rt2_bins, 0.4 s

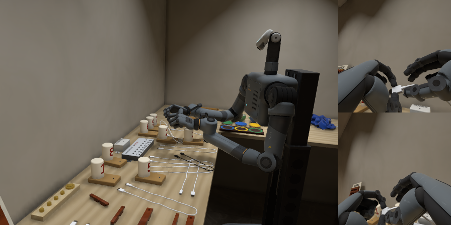R 554 -36 210, 33 87 -37, 82 -7 56, 34, tips 17 21 123, 26 72 125, 6 72 125, -13 41 66. L 567 4 186, 81 -37 -46, -59 -42 -69, 4, tips 17 -31 107, 25 -57 108, 6 -45 63, -14 -43 56. Base. Camera 574 1329 607, 0 -97 -26, -100 0 3

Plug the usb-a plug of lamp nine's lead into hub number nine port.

0 129 131 122 128 128 128 164 128 128 128 128 128 128 128 128 128 128 128 128 128 128 128 128 128 128 255 128 128 128 128 128 128 128 128 128 128 128 128 128 128 128
